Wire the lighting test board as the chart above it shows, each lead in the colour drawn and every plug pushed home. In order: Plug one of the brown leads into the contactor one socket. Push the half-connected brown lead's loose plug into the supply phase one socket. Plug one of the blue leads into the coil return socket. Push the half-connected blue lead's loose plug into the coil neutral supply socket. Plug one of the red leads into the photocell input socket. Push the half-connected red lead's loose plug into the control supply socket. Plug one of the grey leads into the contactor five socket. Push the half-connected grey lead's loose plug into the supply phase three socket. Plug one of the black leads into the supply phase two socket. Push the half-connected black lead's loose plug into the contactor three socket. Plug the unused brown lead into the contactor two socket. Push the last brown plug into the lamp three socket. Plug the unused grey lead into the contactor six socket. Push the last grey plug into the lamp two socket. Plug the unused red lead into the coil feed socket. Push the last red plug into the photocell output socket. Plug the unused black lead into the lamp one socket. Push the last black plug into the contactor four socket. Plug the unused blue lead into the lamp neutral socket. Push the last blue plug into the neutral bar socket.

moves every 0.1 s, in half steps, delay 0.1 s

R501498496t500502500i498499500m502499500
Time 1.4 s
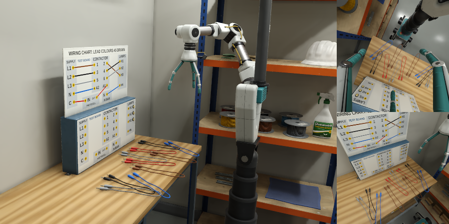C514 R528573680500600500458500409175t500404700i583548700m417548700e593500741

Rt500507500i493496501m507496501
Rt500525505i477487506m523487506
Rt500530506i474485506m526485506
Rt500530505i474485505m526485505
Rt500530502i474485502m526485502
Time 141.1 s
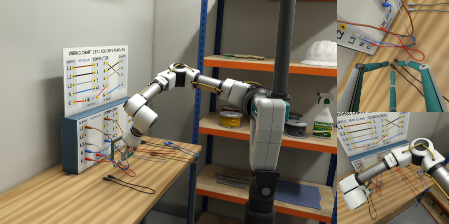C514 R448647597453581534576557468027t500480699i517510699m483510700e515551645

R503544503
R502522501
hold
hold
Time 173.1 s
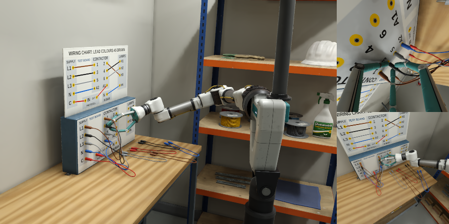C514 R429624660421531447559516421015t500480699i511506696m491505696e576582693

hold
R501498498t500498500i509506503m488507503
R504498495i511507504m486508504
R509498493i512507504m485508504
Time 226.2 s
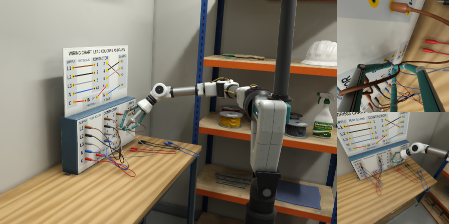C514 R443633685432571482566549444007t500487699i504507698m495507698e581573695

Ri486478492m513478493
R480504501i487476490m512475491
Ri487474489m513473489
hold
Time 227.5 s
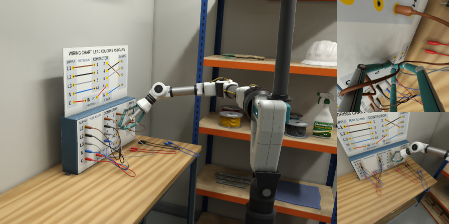C514 R441632687431571482566550443008t500486699i506506699m493506698e580573695

R505510487t500492501i517507502m484507502
R513500488t500497501i504502501m496502501
R519496490t500503499i492496498m507497498
R522490493t500508498i487493497m513494497
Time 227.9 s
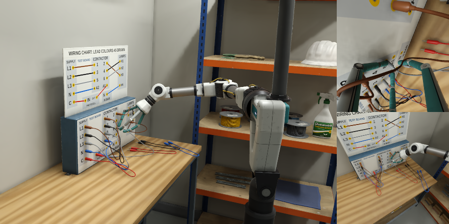C514 R442634685432571482566550444035t500476700i521511700m479511700e581573696

R531476496
R543462499t500507499i494497499m506497499
R550456493505496491500t500505499i496498499m504497499
R552460481509490480500t500505499i495497499m505497499
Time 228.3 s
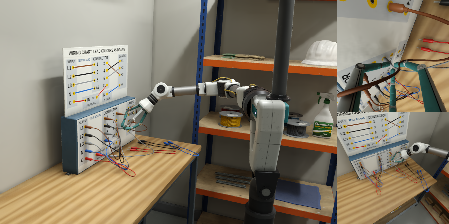C514 R447631685432571482566550444010t500486698i509505697m491505697e586572696

R552468468515484469500t500506498i493496498m506496498
R554476458518482464500t500504499m505497499
R553480453519482460500t500501500i498500500m502499500
R554482452521482459500t500499501i501501501m500501501
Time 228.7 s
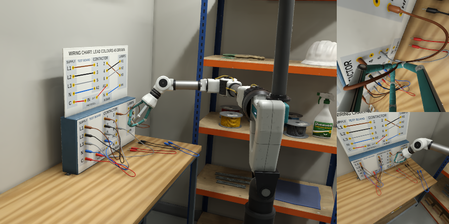C514 R455627681443581483576544452000t500491696i505502696m495502696e585570696

R548480456521482459500t500498502i501502502m499502502
R540478459521482459500t500498502i502502502m498502502
R534476466521482459500t500495502i507504502m493504502e432470483
R530474471521482459500t500491501i511506501m489506501
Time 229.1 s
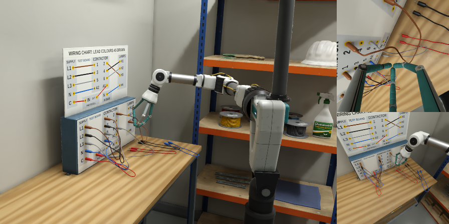C514 R464625675464593488589530465004t500489698i506504698m493504698e578567695

R527472472521480459500m491505501
R525472473521480459500
R518478479516486468500
R511484487
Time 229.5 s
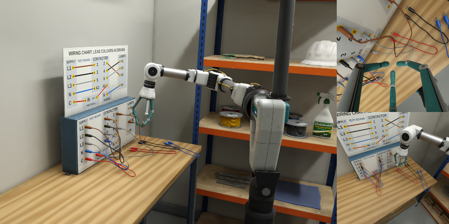C514 R470622671487599497597512477026t500480699i517510699m483510699e566562691

R509490493
hold
hold
hold
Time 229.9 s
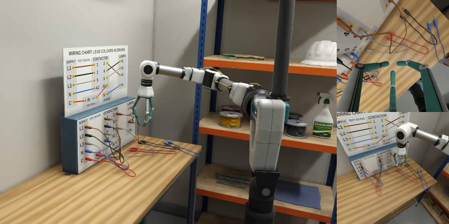C514 R472621670495600501598505481026t500480699i517510699m483510700e562560689

R493506491502500513500
R484518486506498525500
R472538477506496536500
R460552470506494543500
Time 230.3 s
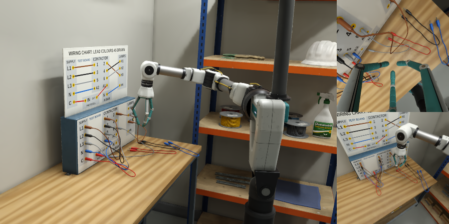C514 R470622669490599502598510481026t500480699i517510699m483510700e564561690

R457560467505490544500
R458558470505490544500
R469548474505490544500
R477540477507490545500
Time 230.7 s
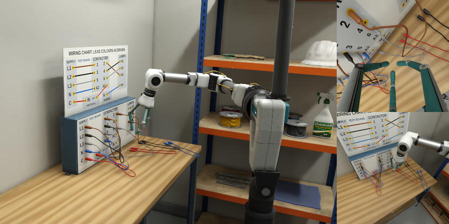C514 R461632665464593505592536486026t500480699i517510699m483510700e571566693

R473544481505490538500
R463556484505488532500
R446576491501484520500e482520496
R436590500500482511500
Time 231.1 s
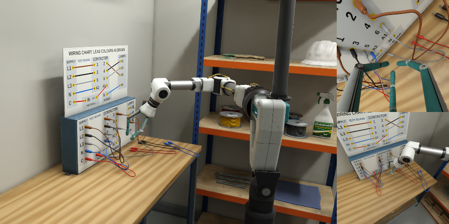C514 R456638662447585505584553492026t500480699i517510699m483510700e575569694

R437584509501484504500
R446570512501486503500
R465546508
R482524504
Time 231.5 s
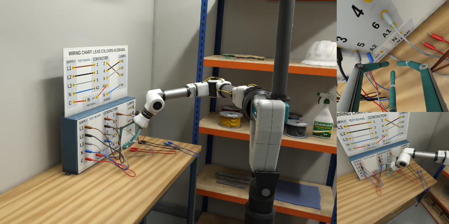C514 R445651663443582500582557500026t500480699i517510699m483510700e569572692

R492508499
hold
hold
hold
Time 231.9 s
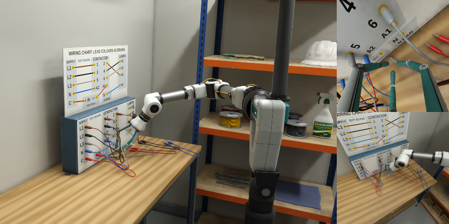C514 R442655664443582499582557502026t500480699i517510699m483510700e566574691

hold
R484512503500492500500
R466528507500484500500
R456542509500482500500
R459546508500484500500
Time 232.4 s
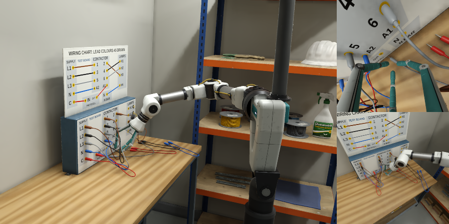C514 R440657664443582497582557504026t500480699i517510699m483510700e564575691

R475544504
R489538502500494500500
R496526499
hold
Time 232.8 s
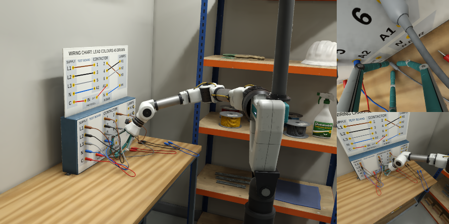C514 R435665665444582493582557510026t500480699i517509699m483509699e559579688

Ri500501501
Ri500502501m499503501
hold
Ri501504502m498504501
Ri476488490m524488490
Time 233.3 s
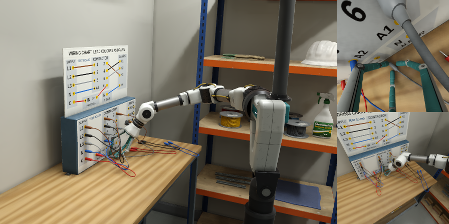C514 R435666665443582492581557510024t500480699i516508699m484507699e559580688

hold
hold
Ri484498494m516498494
Ri484500495m516499495
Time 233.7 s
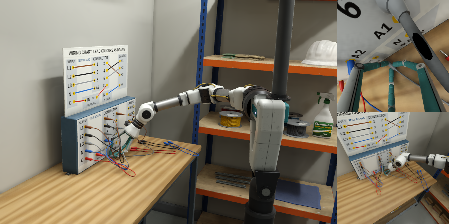C514 R435667665444582492582557510014t500479700i510500696m490500696e559580688

Rt500501500i485501495m515500495
hold
hold
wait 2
R528476493500506500500
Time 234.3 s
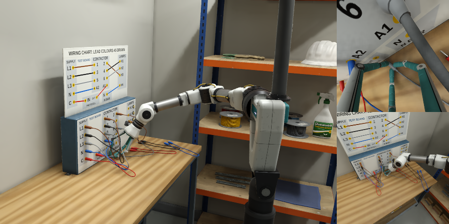C514 R434667665444582492582557510014t500480700i510502696m490502696e559580688

R555454490502512501500
R579422488502522501500
R590404486504530501500
R590392488504536499500
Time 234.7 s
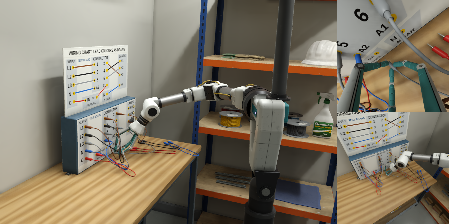C514 R444657664443582499582557503014t500480700i510502696m490502696e568575692

R588388492504538499500
R589386503503538499500
R590390516503538499500
R590396533503538499500
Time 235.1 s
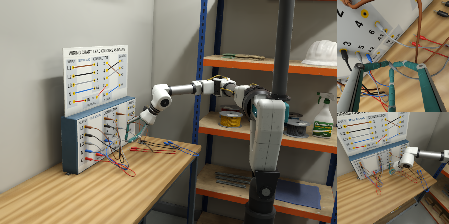C514 R457642665443582511581558489014t500480700i510502696m490502696e576570695

R588406549503538497500
R583416569503528497500
R576426588503518497500
R560442605505508498500
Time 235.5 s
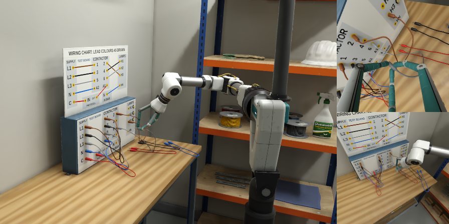C514 R471627674447582522578557475014t500480700i510502696m490502696e588568697

R540454619
R509472627
R478486628503500497500
R450502620505500498500
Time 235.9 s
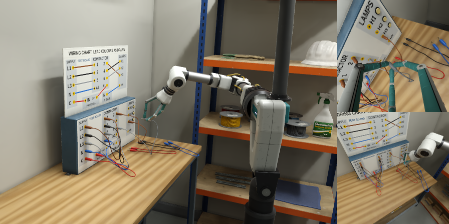C514 R476620697449582525578557474014t500480700i510502696m490502696e600568697

R430510609
R423514587
R431514566504502501500
R449508541
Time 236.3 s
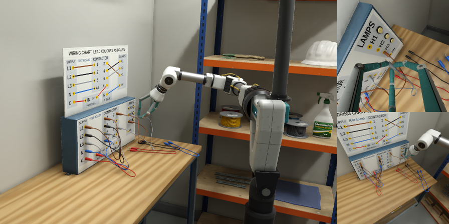C514 R466622712450582526579556475014t500480700i510502696m490502696e593568697

R466502522
R482496508
R489496502502500501500
hold
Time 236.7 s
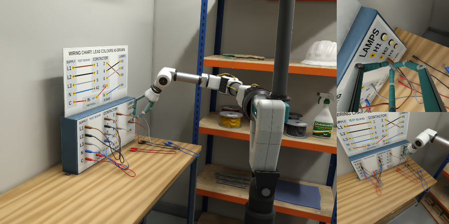C514 R460623716449582527578557475014t500480700i510502696m490502696e586568696

R496498499
hold
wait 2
R496496501500498500500
R488494504501496503500
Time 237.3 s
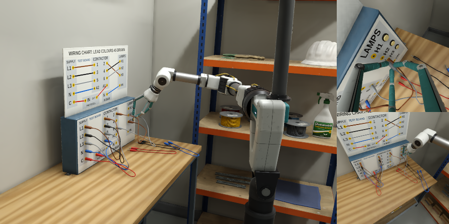C514 R458623716449582527578557475014t500480700i510502696m490502696e585568696

R483494506
R482494504501496503500
R482494504
R484494503
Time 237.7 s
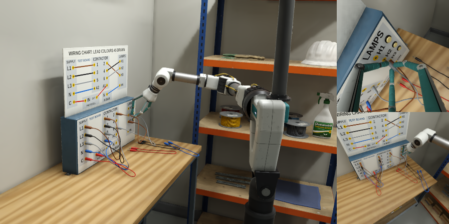C514 R456623717448581527578558477014t500480700i510502696m490502696e583568696

R484494503
R486492503500500500500
R487494502
R489494500
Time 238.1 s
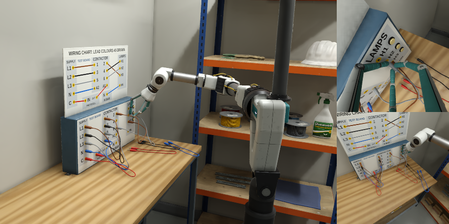C514 R454623718448581526578558477015t500480700i510505696m490505696e581568695

hold
hold
hold
Ri479486489m522486489
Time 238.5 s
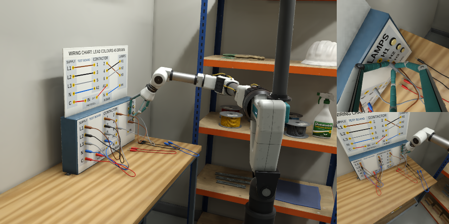C514 R453622718448582526579557477017t500480700i510507696m490507697e580568695

hold
Ri479490490m521490490
Ri480493492m520493492
hold
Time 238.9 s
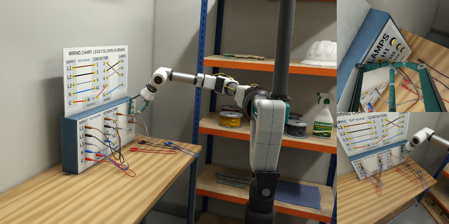C514 R453623719448581526579557477014t500480700i510503695m490503695e579568695

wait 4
R496496499
R494496500
hold
R494496500
hold
hold
R498498499i490496496m510496496
R501498496i500499500m500499500
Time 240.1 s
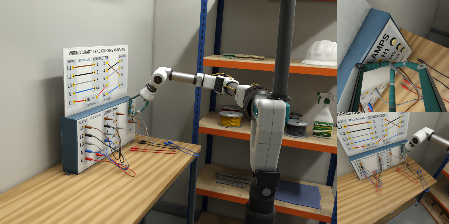C514 R452623719448582526579557477014t500480700i510504695m490504695e579568695

R506500496t500499500i501500500m499500500
R510500495t500498500i501501500m499500500
R515500493m500501500
R521500490500502500500i500501500
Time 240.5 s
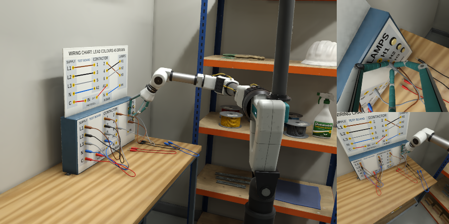C514 R453623718448581526578558477018t500478700i512504695m488504696e581568695

R523500489
R523502489499504497500
hold
hold
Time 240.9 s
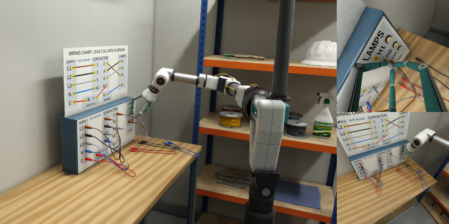C514 R456624717449582527578557476019t500477700i512505695m488505696e583569696

R504498495
Rt500502500
Rt500503500
Rt500503499
Ri489496501m511495500
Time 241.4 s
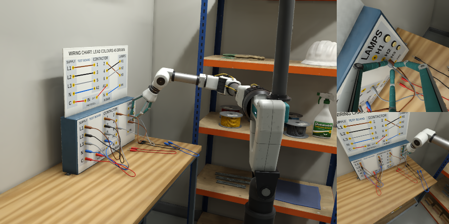C514 R457624717449582527578557475020t500476700i512505695m488505696e583569696

Rt500503499
hold
Rm506497499
hold
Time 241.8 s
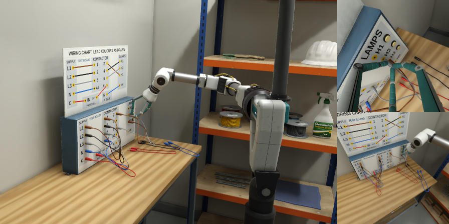C514 R457624717449582527579557475010t500477700i505502698m494502698e583569696

Ri495498498
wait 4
R493496502
R486496503
R478496507i494497498m507497498
R474496507i490493496m512493495
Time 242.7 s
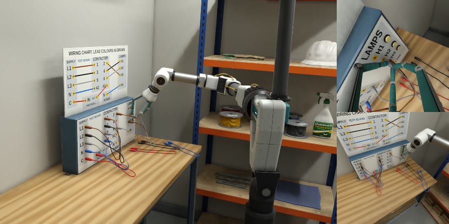C514 R456624717449582527579557475010t500479699i505504698m494504698e582568696

R476496506i486488494m516488493
Ri484482491m517482491
R482498504i485477490m516478490
Ri486474489m515474488
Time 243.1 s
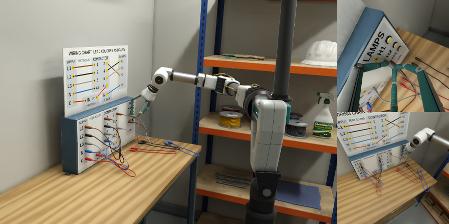C514 R455623718450583527579556475012t500479699i504507698m496508698e580568695

Ri487472488m513472488
hold
Ri494499499m508498499
Ri491501499m512498498
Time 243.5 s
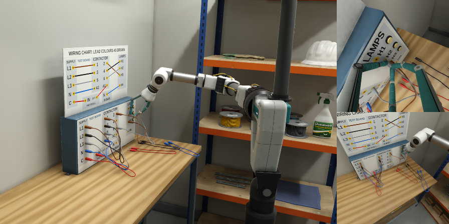C514 R455624718450582527579556475009t500476699i504499696m495500696e580569695

R486496503t500505500i516512504m485511504
R496498501i519509502m482508502
R503502497t500501500i520507502m480506502
R514500492i506502500m493502500
